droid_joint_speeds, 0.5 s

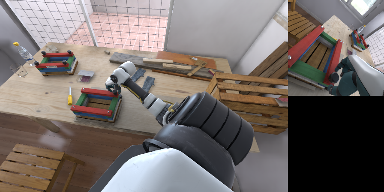R joints 12 24 96 36 -73 -22, 498 -327 158, 0 -2 -100, 92 40 -1, 26, tips 15 18 125, 16 75 125, 6 44 74, -10 40 66, -22 39 59. Torso joints 450. Base. Head -51 54. Camera 37 -62 793, 37 -45 -81, -77 -64 0

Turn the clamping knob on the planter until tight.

[0.72, -0.05, -0.99, 0.51, -0.94, -2.03, 0.73, 0.000, 0.000, 0.000, 0.000, 0.000, 0.000, 0.000, 0.000, 0.000, 0.000, 0.000, 0.000, 0.000, 0.000, 0.000, 0.000, 0.000, 0.000, 0.000, 0.00, 0.00]
